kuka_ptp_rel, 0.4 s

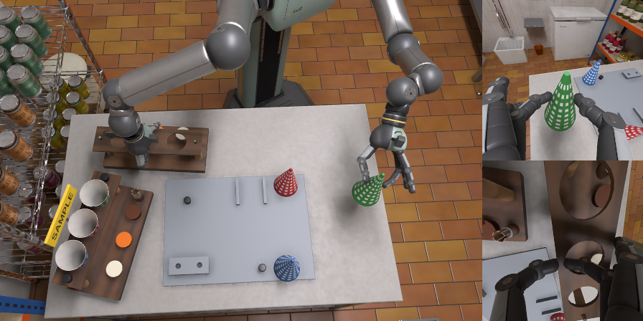R joints 124 23 97 96 66 34 -1, 278 -664 141, -8 7 -99, -85 52 10, 6, tips 0 -15 129, 23 83 143, 0 9 131, -23 89 140. L joints 62 -5 -30 78 -63 -53 158, 710 -167 262, 61 -58 -54, -69 -73 1, 32, tips 0 26 145, 23 -87 141, 0 -24 147, -23 -86 140. Torso joints 711. Base. Camera 849 -660 1255, -34 19 -92, 49 87 1

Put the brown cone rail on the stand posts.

R: PTP_REL {A1 -0.06, A2 0.11, A3 0.15, A4 -0.20, A5 -0.04, A6 -0.01, A7 0.12}
R: GRIP(8.0)
R: SET_thumb({thumb_x 0.0, thumb_y -12.0, thumb_z 7.0})
R: SET_index({index_x 0.0, index_y 1.0, index_z -1.0})
R: SET_middle({middle_x 0.0, middle_y 18.9, middle_z 13.0})
L: PTP_REL {A1 0.03, A2 -0.03, A3 -0.04, A4 -0.07, A5 0.05, A6 0.00, A7 -0.03}
L: GRIP(17.1)
